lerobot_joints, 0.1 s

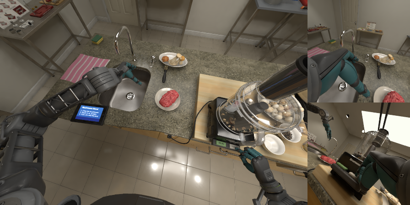R joints -32 118 -56 124 79 87 -11, 290 -406 1035, 69 34 -64, 57 28 77, 0, tips 21 44 80, 17 47 124, 6 44 74, -10 40 67. L joints 49 54 -49 125 35 -74 103, 563 162 1162, 31 -53 -79, -86 -51 0, 96, tips 15 12 123, 21 -104 125, 4 -106 126, -13 -107 122. Torso joints 457. Base. Camera 219 10 1599, 41 7 -91, 17 -99 0
{"right_j1.pos": -32.5, "right_j2.pos": 117.7, "right_j3.pos": -56.4, "right_j4.pos": 124.2, "right_j5.pos": 79.1, "right_j6.pos": 87.2, "right_j7.pos": -11.0, "right_grip.pos": 0, "right_thumb_x.pos": 20.7, "right_thumb_y.pos": 44.1, "right_thumb_z.pos": 80.2, "right_index_x.pos": 17.4, "right_index_y.pos": 46.5, "right_index_z.pos": 124.1, "right_middle_x.pos": 6.3, "right_middle_y.pos": 43.7, "right_middle_z.pos": 74.3, "right_ring_x.pos": -9.9, "right_ring_y.pos": 40.4, "right_ring_z.pos": 66.5, "left_j1.pos": 49.1, "left_j2.pos": 54.5, "left_j3.pos": -48.8, "left_j4.pos": 124.9, "left_j5.pos": 35.3, "left_j6.pos": -73.8, "left_j7.pos": 102.6, "left_grip.pos": 100, "left_thumb_x.pos": 15.5, "left_thumb_y.pos": 11.9, "left_thumb_z.pos": 123.1, "left_index_x.pos": 20.9, "left_index_y.pos": -104.4, "left_index_z.pos": 124.7, "left_middle_x.pos": 4.0, "left_middle_y.pos": -106.2, "left_middle_z.pos": 125.6, "left_ring_x.pos": -12.6, "left_ring_y.pos": -106.8, "left_ring_z.pos": 121.7, "t1.pos": 457.2, "forward.pos": 0.0, "left.pos": 0.0, "turn_left.pos": 0.0}

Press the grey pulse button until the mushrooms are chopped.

{"right_j1.pos": -32.8, "right_j2.pos": 116.6, "right_j3.pos": -56.0, "right_j4.pos": 123.4, "right_j5.pos": 78.8, "right_j6.pos": 86.6, "right_j7.pos": -11.2, "right_grip.pos": 0, "right_thumb_x.pos": 20.7, "right_thumb_y.pos": 44.3, "right_thumb_z.pos": 80.2, "right_index_x.pos": 16.6, "right_index_y.pos": 47.4, "right_index_z.pos": 124.8, "right_middle_x.pos": 6.3, "right_middle_y.pos": 43.1, "right_middle_z.pos": 74.4, "right_ring_x.pos": -9.9, "right_ring_y.pos": 40.4, "right_ring_z.pos": 66.4, "left_j1.pos": 49.1, "left_j2.pos": 54.5, "left_j3.pos": -48.8, "left_j4.pos": 124.9, "left_j5.pos": 35.3, "left_j6.pos": -73.8, "left_j7.pos": 102.6, "left_grip.pos": 100, "left_thumb_x.pos": 15.4, "left_thumb_y.pos": 12.0, "left_thumb_z.pos": 123.4, "left_index_x.pos": 20.9, "left_index_y.pos": -106.2, "left_index_z.pos": 124.7, "left_middle_x.pos": 4.0, "left_middle_y.pos": -106.0, "left_middle_z.pos": 125.6, "left_ring_x.pos": -12.8, "left_ring_y.pos": -106.5, "left_ring_z.pos": 121.5, "t1.pos": 457.3, "forward.pos": 0.2, "left.pos": 0.0, "turn_left.pos": 0.0}
